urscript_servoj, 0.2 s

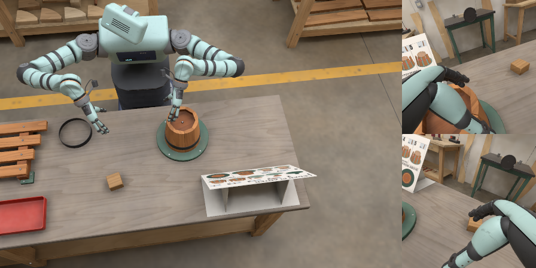R joints 105 77 -50 108 117 -82 91, 569 -130 1044, -6 50 -87, 100 8 -2, 81, tips 13 -11 103, 18 88 105, 4 89 105. L joints 98 74 -36 120 113 -103 122, 536 133 1044, 7 -50 -87, -98 -18 2, 81, tips 13 10 103, 18 -89 104, 4 -89 105. Torso joints 100. Base. Camera 1325 134 2381, -44 9 -89, 10 99 4
servoj([1.8377, 1.3485, -0.8791, 1.8897, 2.0397, -1.4253, 1.5807]) # right
rq_move(0) # right
set_thumb([0.013, -0.011, 0.103]) # right
set_index([0.018, 0.088, 0.105]) # right
set_middle([0.004, 0.089, 0.105]) # right
servoj([1.7070, 1.2937, -0.6212, 2.0927, 1.9753, -1.7942, 2.1366]) # left
rq_move(0) # left
set_thumb([0.013, 0.010, 0.103]) # left
set_index([0.018, -0.089, 0.104]) # left
set_middle([0.004, -0.089, 0.105]) # left
set_torso([0.100])
set_base([0.000, 0.000, 0.0000])

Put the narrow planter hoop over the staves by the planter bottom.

servoj([1.8370, 1.3488, -0.8788, 1.8895, 2.0398, -1.4245, 1.5796]) # right
set_index([0.018, 0.089, 0.105]) # right
servoj([1.7079, 1.2929, -0.6221, 2.0924, 1.9752, -1.7950, 2.1374]) # left
set_index([0.018, -0.089, 0.105]) # left
set_base([-0.002, -0.062, 0.0114])
